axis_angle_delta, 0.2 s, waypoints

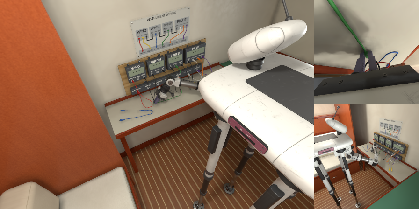R 748 213 816, 14 60 -79, -97 23 0, 12. Base. Camera -185 524 1705, 69 -24 -68, -42 -90 -11

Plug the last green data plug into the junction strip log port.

position: -1.9 -2.0 1.3; gripper: 0.0
base: 0.0 0.0 0.0
